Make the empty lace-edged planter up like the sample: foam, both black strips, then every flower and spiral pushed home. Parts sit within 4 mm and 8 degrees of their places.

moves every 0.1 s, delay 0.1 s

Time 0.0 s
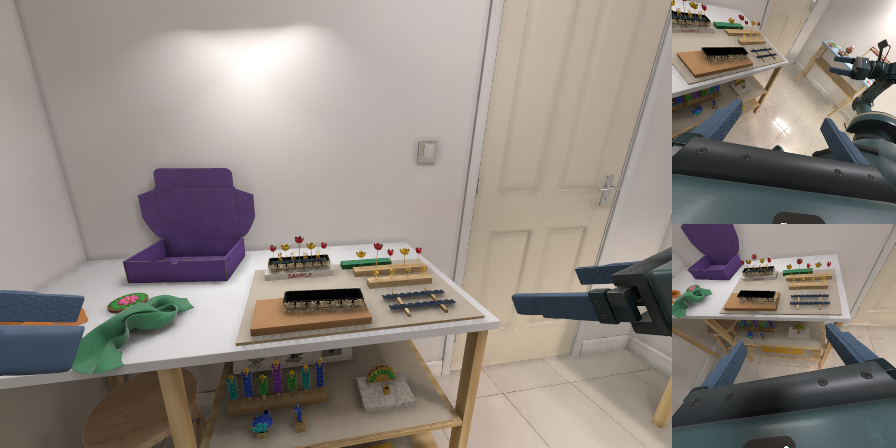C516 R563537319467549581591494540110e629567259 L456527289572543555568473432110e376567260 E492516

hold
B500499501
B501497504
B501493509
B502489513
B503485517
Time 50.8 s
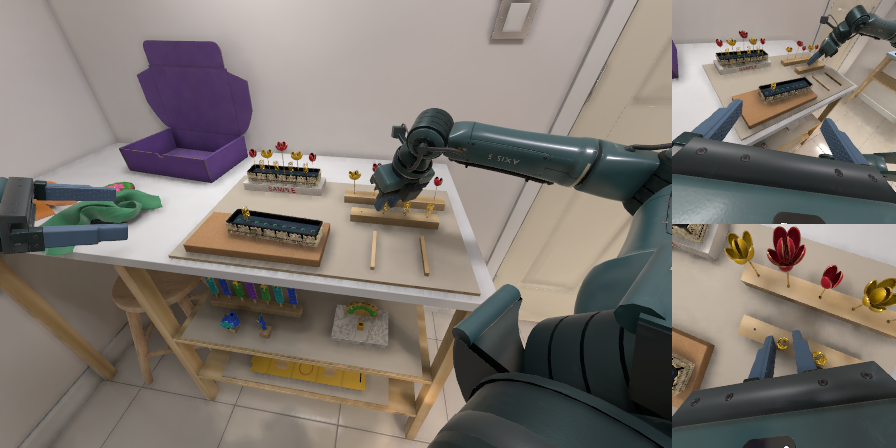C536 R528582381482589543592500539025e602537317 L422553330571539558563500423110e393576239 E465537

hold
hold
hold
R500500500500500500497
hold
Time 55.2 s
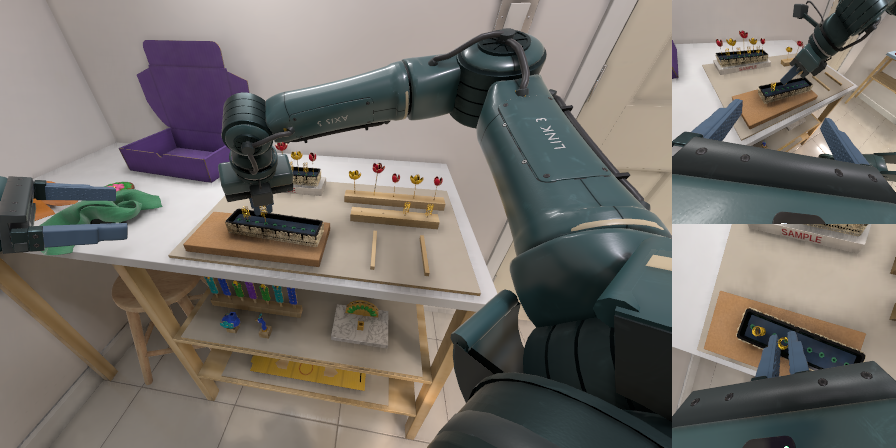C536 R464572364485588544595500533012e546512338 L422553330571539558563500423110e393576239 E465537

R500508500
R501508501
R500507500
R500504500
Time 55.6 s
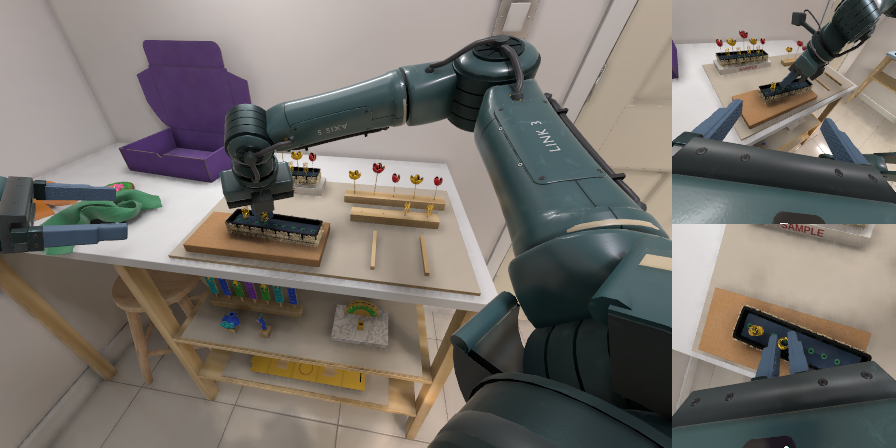C536 R464576364485588544595500533012e545514338 L422553330571539558563500423110e393576239 E465537

hold
R500501500
R500500500
hold
hold
R500500500500500500512
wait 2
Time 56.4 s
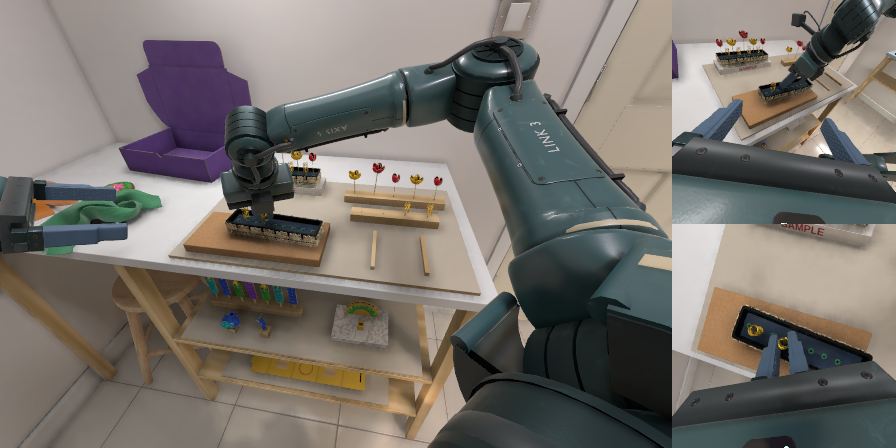C536 R464576364485588544595500533016e545514339 L422553330571539558563500423110e393576239 E465537

hold
R500495500e500495498
R500486500e501491497
R503476501e505490496
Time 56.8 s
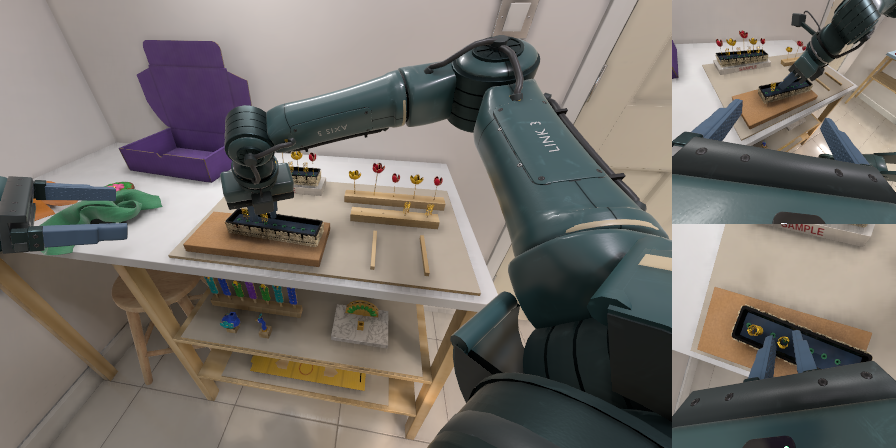C536 R464576364485588544595500533024e545513338 L422553330571539558563500423110e393576239 E465537

R508470502e511489495
R521474505
R538485508
R552497511499501500500
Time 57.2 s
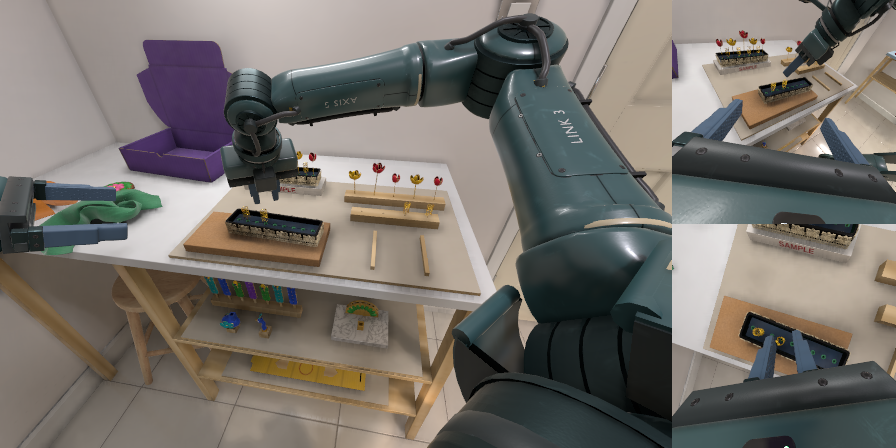C536 R466566364485588544594500533024e551509336 L423553330571539558563500423110e393576239 E465537

R558503512
R560505512
R560506511e555522483
R561506512e552525479
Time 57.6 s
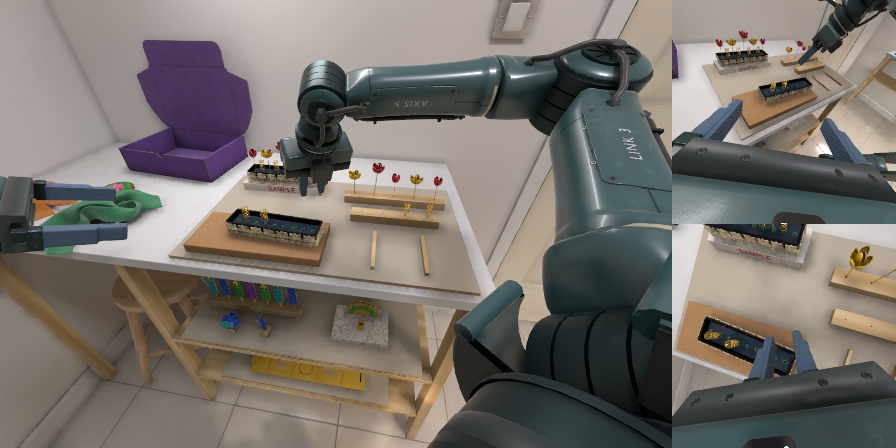C536 R492565369485589544595500532024e574516333 L422553330571539558563500423110e393576239 E465537

R560505512e548528476
R561505512
R561505512
R556508511
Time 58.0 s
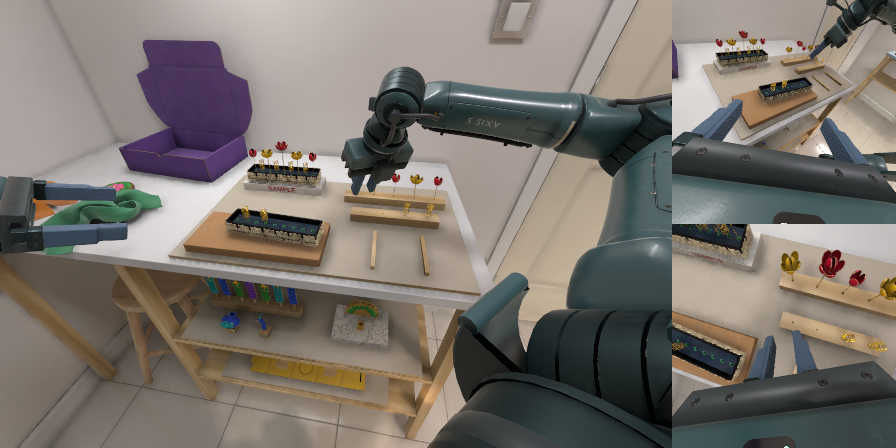C536 R518567374485589543595500532024e595528323 L422553330571539558563500423110e393576239 E465537

R548511510
R535517507
R520525504
R508527502
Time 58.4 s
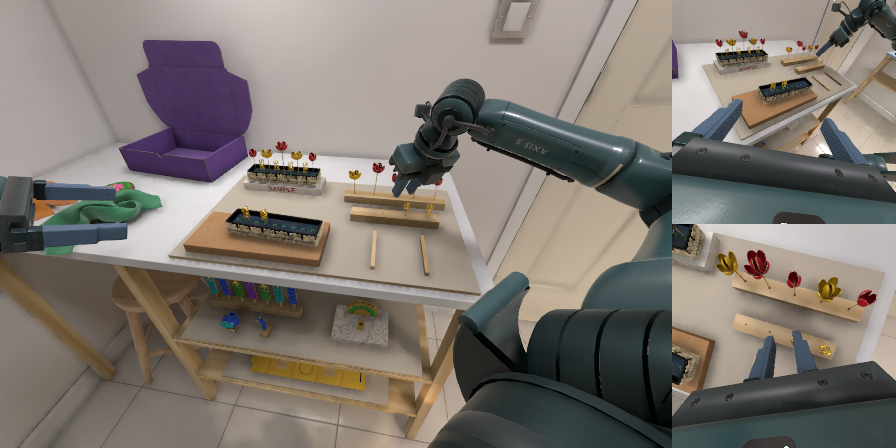C536 R538572378485589543595500532024e606541312 L422553330571539558563500423110e393576239 E465537

R502522500
R500514499
R500506500
hold
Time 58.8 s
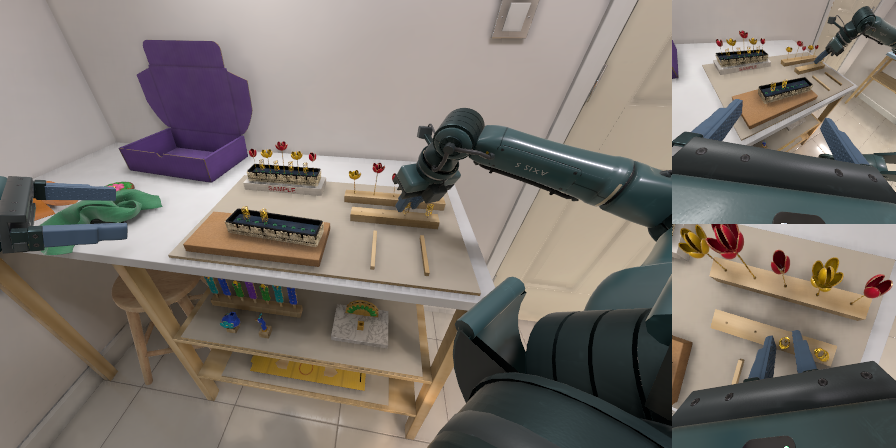C536 R540581378485589543595500532024e608544310 L422553330571539558563500423110e393576239 E465537

hold
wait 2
R500500500500500500497
hold
hold
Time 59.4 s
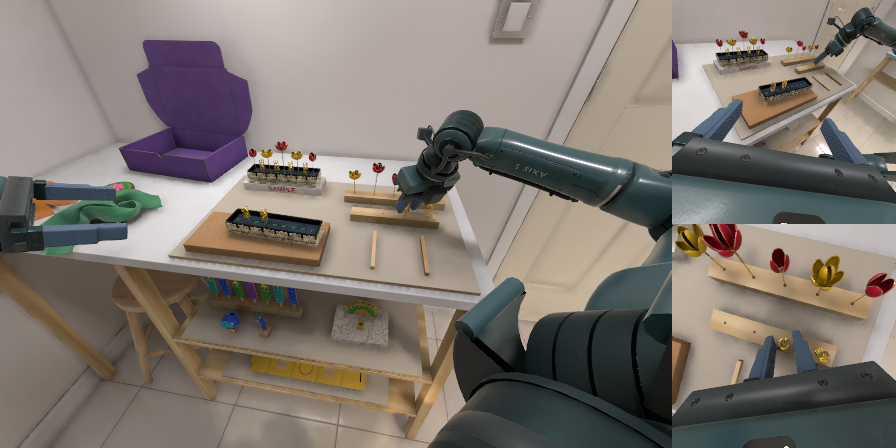C536 R540582378485589543595500532021e608544310 L422553330571539558563500423110e393576239 E465537

R500500500500500500497
hold
R500500500500500500497
hold
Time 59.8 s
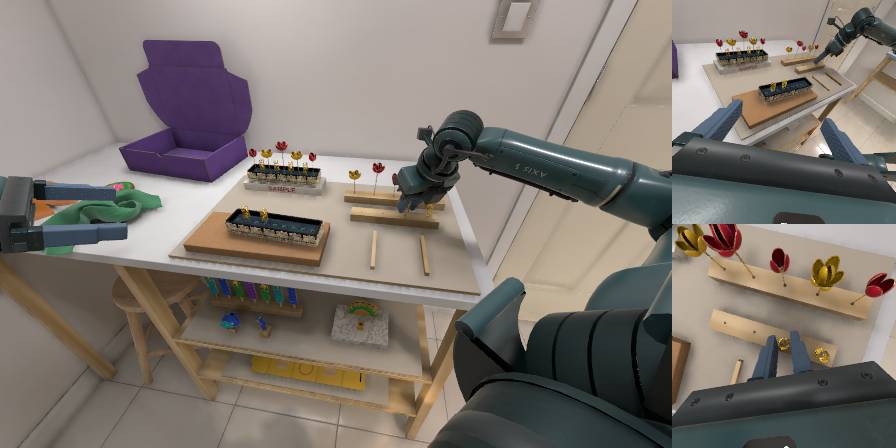C536 R540582378485589543595500532015e608544310 L422553330571539558563500423110e393576239 E465537

R500500500500500500497
hold
R500500500500500500497
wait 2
R500496500
R500487500
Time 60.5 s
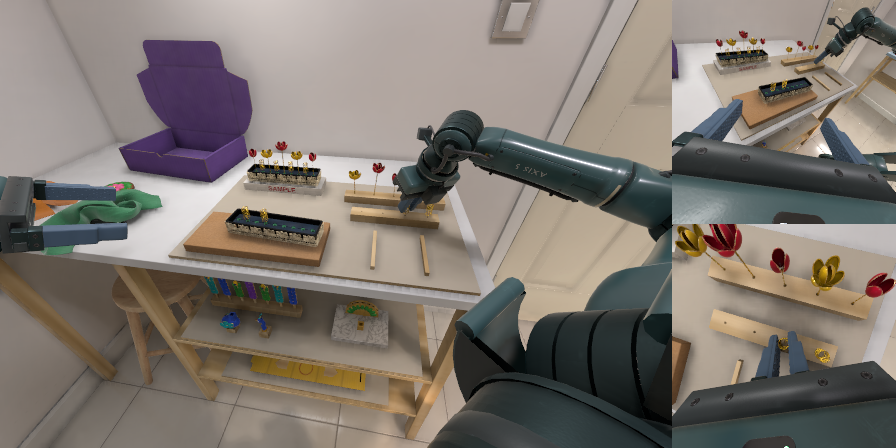C536 R540582378485589543595500532013e608544310 L422553330571539558563500423110e393576239 E465537

R498478500
R495473499
R485474496
R472480493500501500500
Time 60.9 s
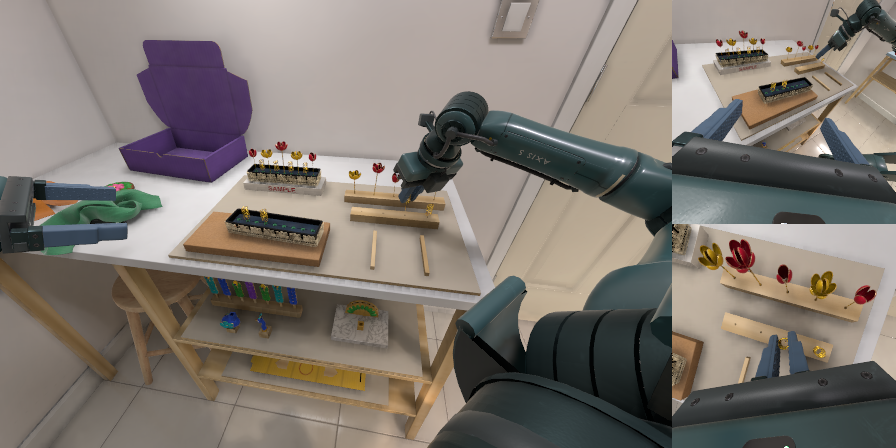C536 R540576378485589543595500532013e607542311 L422553330571539558563500423110e393576239 E465537

R458487489
R448492486499502500500e471467527
R442496485499502500500e464461528
R441496485500502500500e457462527
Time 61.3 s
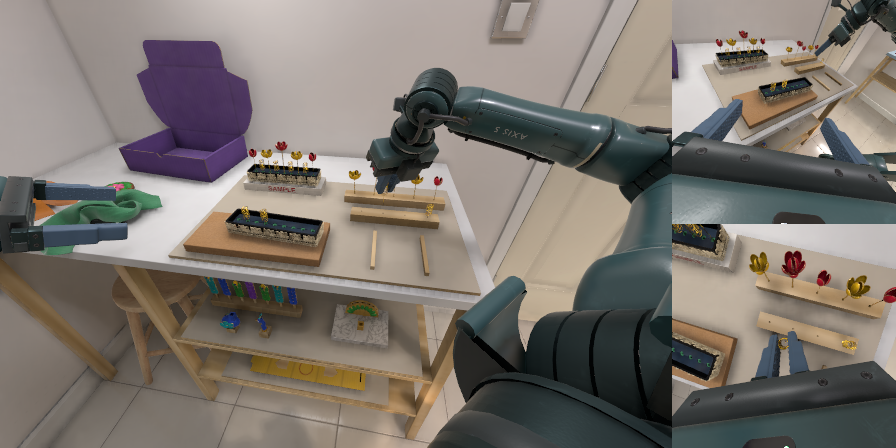C536 R526568375486589543595500531013e598532320 L422553331571539559563500423110e393576239 E465537

R440497484500502500500e452466525
R440497484500502500500e448470522
R441497484500502500500e446474518
R443496484e445478513
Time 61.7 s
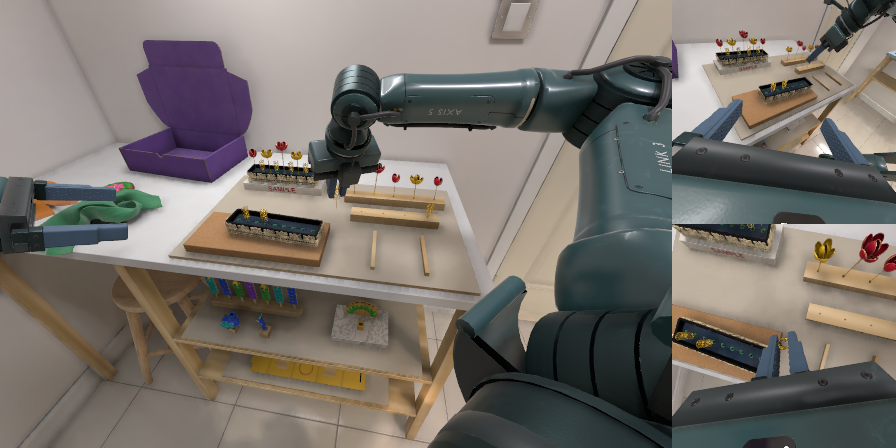C536 R498566368488589544596499527013e578516331 L423553331571539559564500423110e393576239 E465537

R450499487500501501500e451484509
R461506490500501501500
R477512494
R491515497
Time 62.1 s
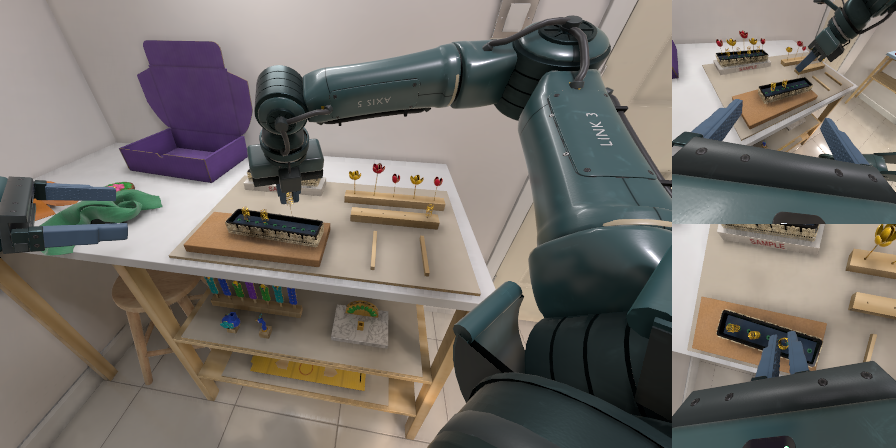C536 R476566362489589544597500525013e557510336 L423553331571539559563500423110e394576239 E465537

R498513499
hold
R500501500500500500500
hold
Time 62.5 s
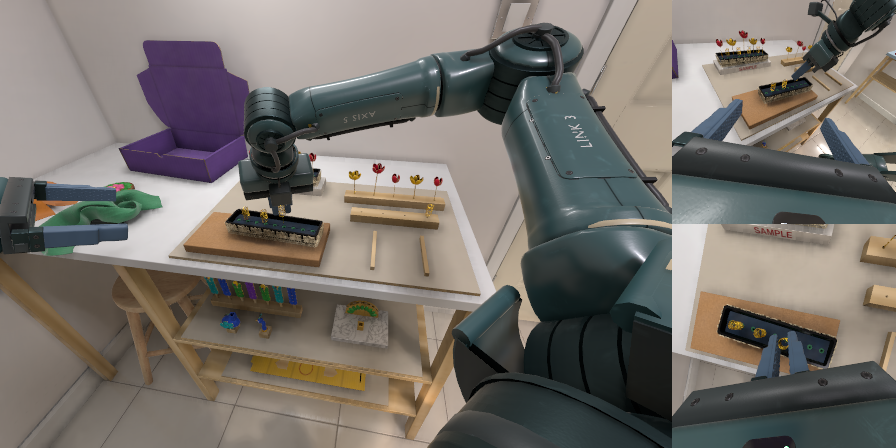C536 R474571361489589544597500525013e554511337 L422553330571539558563500423110e393576239 E465537

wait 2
R500503501
R500506501
R500507501
R500506500
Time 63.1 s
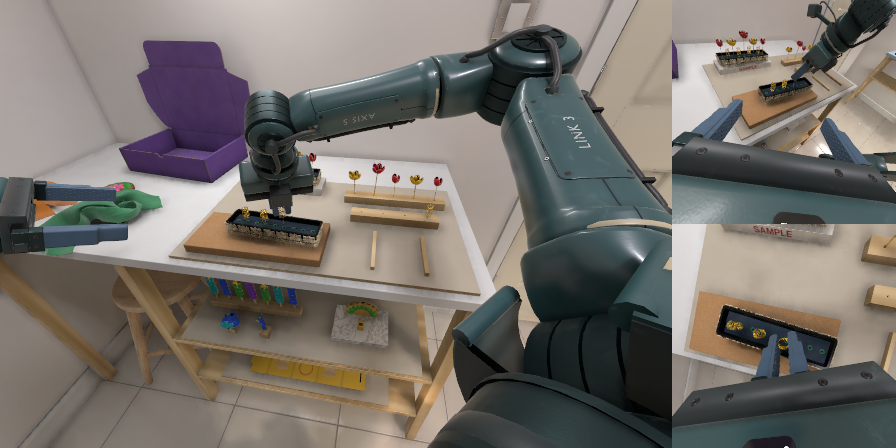C536 R474572362489589544597500525013e554512337 L422553330571539558563500423110e393576239 E465537

R500507500
R500508500
R500508500
R500507499
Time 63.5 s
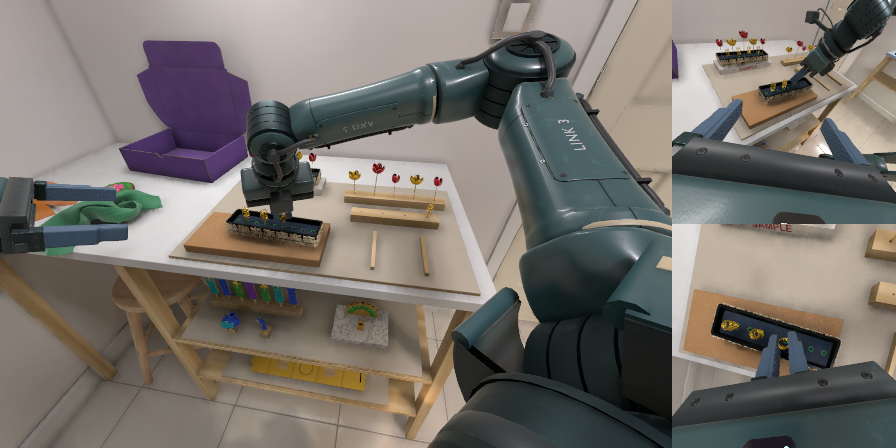C536 R474575362489589544597500525013e553513338 L422553330571539558563500423110e393576239 E465537

R500505500
R500502500
R500501500
R501500500
hold
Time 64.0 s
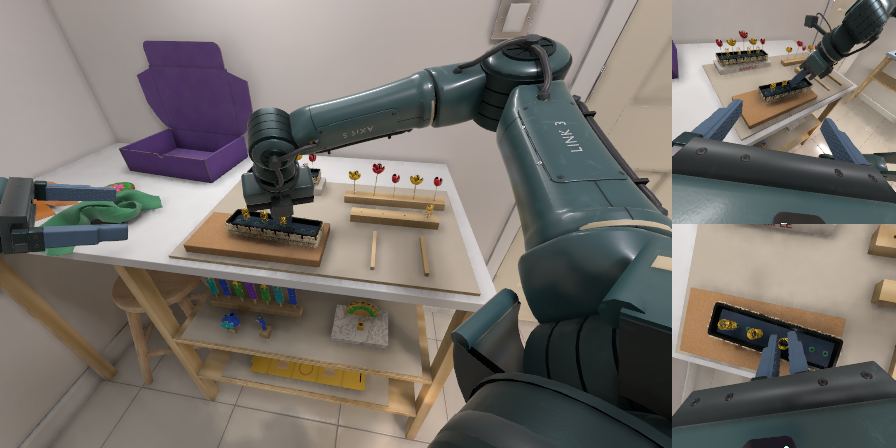C536 R474576362489589544597500525013e553514338 L422553330571539559563500423110e393576239 E465537

hold
hold
R500500500500500500512
hold
hold
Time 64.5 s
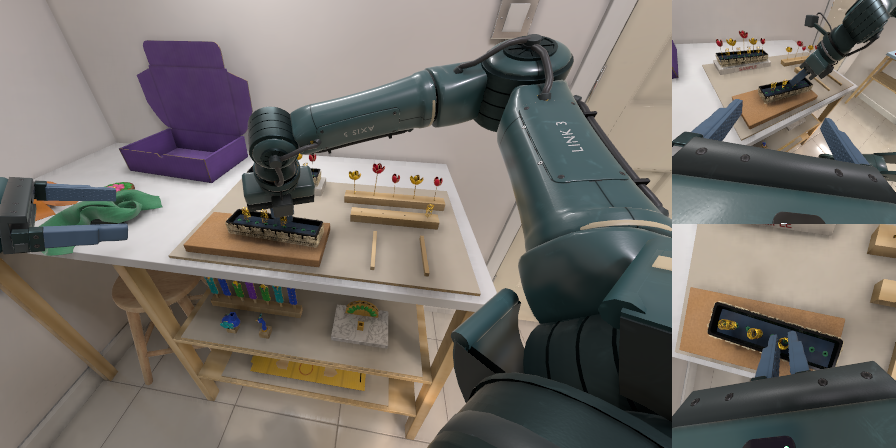C536 R474576362489589544597500525018e553514338 L422553330571539558563500423110e393576239 E465537

hold
R500495501
R499486501
R502475501
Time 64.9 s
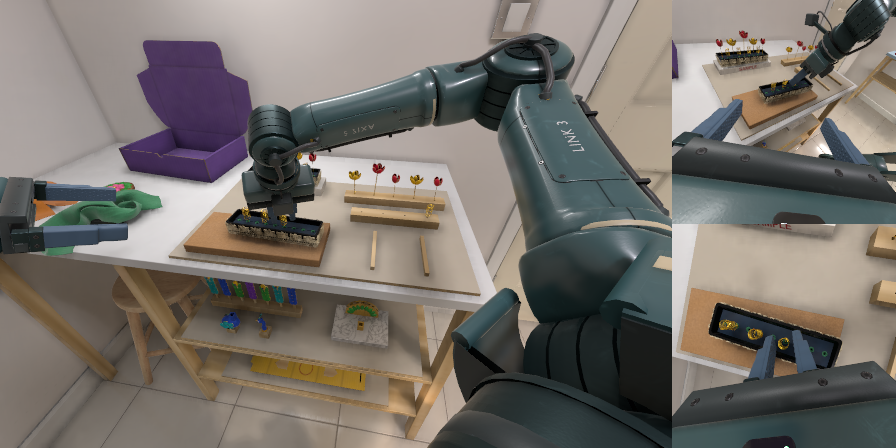C536 R474576362489589544597500525025e554513338 L422553330571539558563500423110e393576239 E465537

R507467501e510485492
R521470504e522490491
R539482508
R554494511
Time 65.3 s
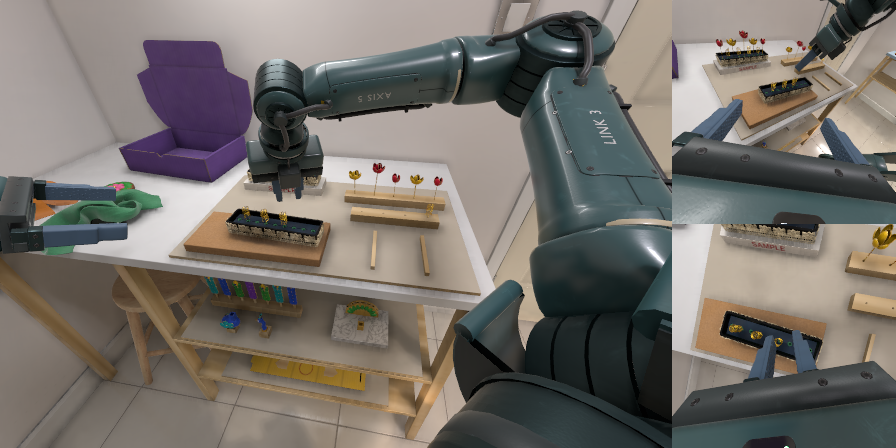C536 R480563363489589544597500525025e559509335 L423553331571539558563500423110e394576239 E465537

R561502512
R563505512
R564506512500501499500
R564505513
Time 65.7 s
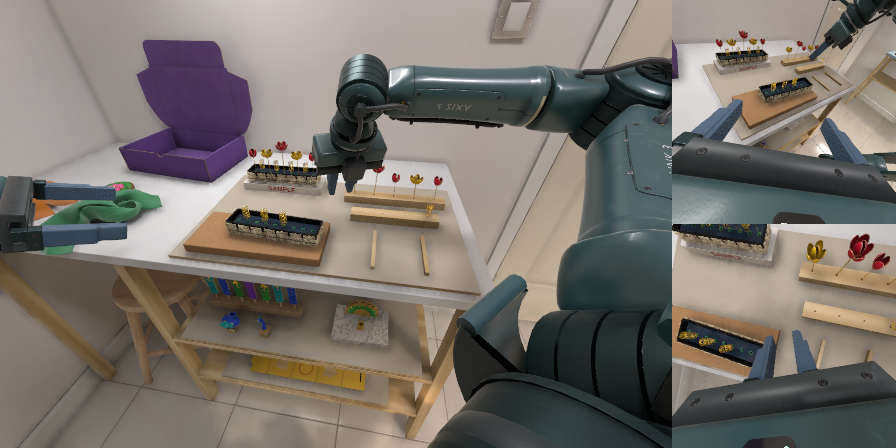C536 R506563368488589544597500525025e583518329 L422553330571539558563500423110e393576239 E465537

R564506513
R564505512
R564505512
R559508512
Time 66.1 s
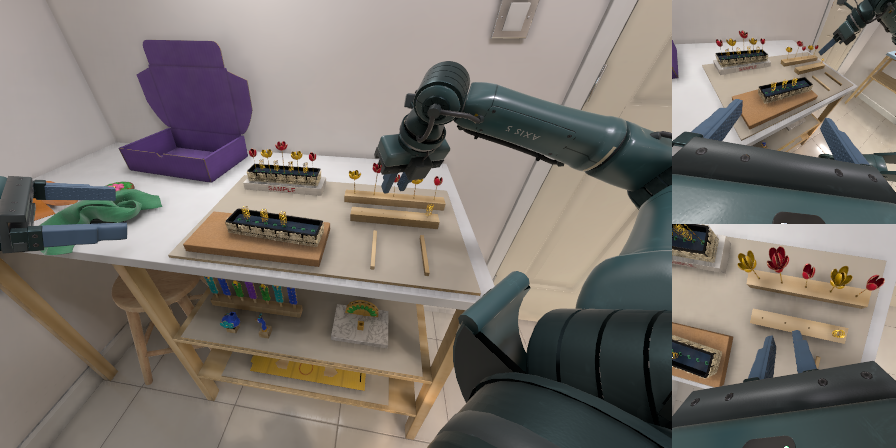C536 R534566373489589544597500525025e602535317 L422553330571539558563500423110e393576239 E465537

R548513510e517531474
R534521507500501500500e511525480
R519528504e507518485
R508529501e504511490
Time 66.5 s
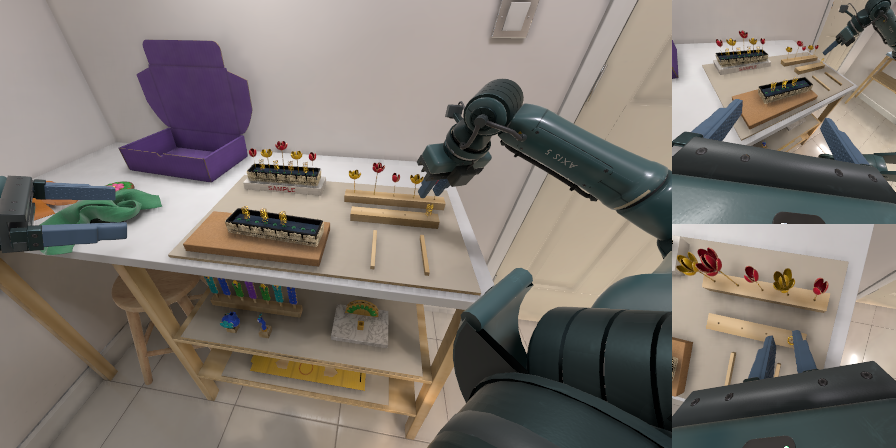C536 R552573376488589544597501524025e610548305 L422552330571539558563500423110e393576239 E465537

R502524500e502508493
R500516500e501505496
R500507500e501501498
hold
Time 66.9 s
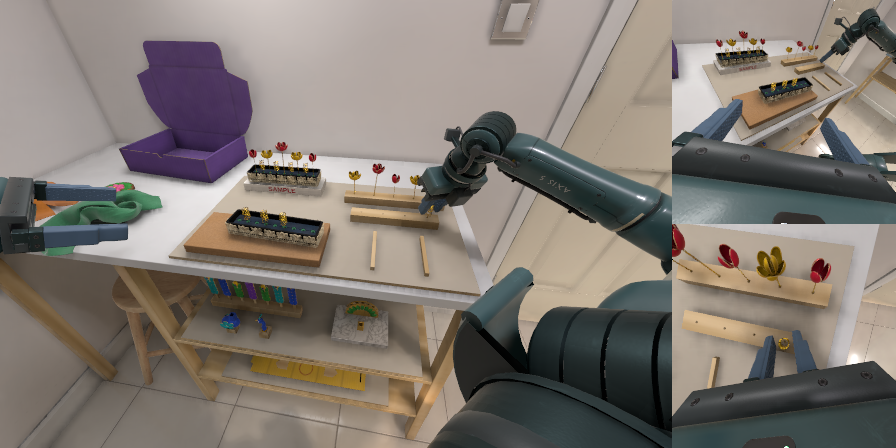C536 R553582376489589544597500524025e611553302 L422553331571539558563500423110e393576239 E465537

hold
R499499500
hold
hold
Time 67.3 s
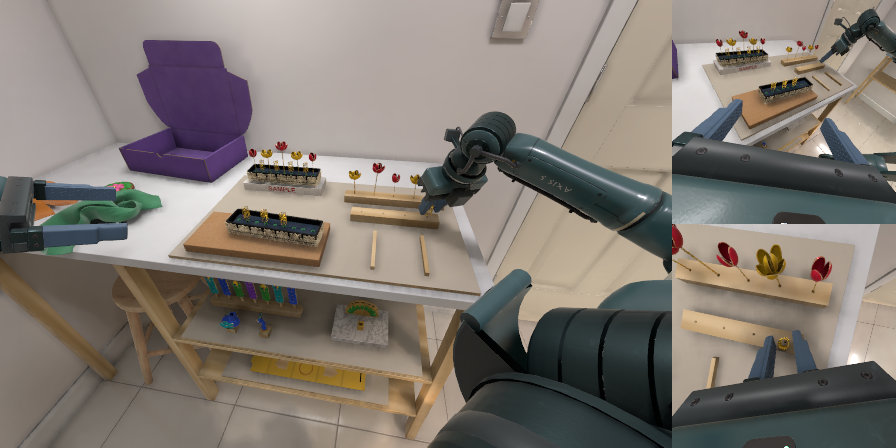C536 R553582376489589544597500524025e611552302 L422553330571539558563500423110e393576239 E465537

hold
R500500500500500500497
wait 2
R500500500500500500497
hold
